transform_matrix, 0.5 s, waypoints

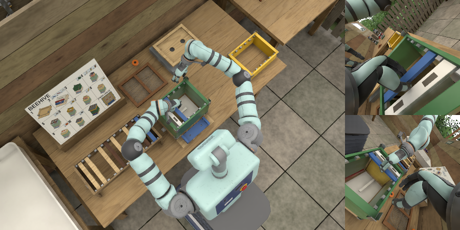R 571 -219 275, 1 1 -100, -2 100 1, 34, tips 13 16 104, 18 62 105, 3 63 105. L 485 -111 184, 0 -5 -100, -1 100 -5, 25, tips 12 -20 104, 17 -57 106, 4 -57 105. Base. Camera 48 284 1740, 26 -22 -94, -66 -75 -1
right matrix: -1.000 -0.021 0.009 0.571 -0.021 1.000 0.014 -0.219 -0.010 0.014 -1.000 0.275; gripper: 0.034; thumb: 0.013 0.016 0.104; index: 0.018 0.062 0.105; middle: 0.003 0.063 0.105
left matrix: -1.000 -0.010 -0.003 0.485 -0.010 0.999 -0.048 -0.111 0.004 -0.048 -0.999 0.184; gripper: 0.025; thumb: 0.012 -0.020 0.104; index: 0.017 -0.057 0.106; middle: 0.004 -0.057 0.105
base: 0.000 0.000 0.000

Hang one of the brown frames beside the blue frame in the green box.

right matrix: -0.999 0.046 0.009 0.565 0.047 0.999 0.014 -0.222 -0.008 0.014 -1.000 0.280; gripper: 0.035
left matrix: -1.000 -0.010 -0.003 0.486 -0.010 0.999 -0.048 -0.111 0.004 -0.048 -0.999 0.204; gripper: 0.026; thumb: 0.012 -0.019 0.104; index: 0.018 -0.058 0.106; middle: 0.004 -0.059 0.105
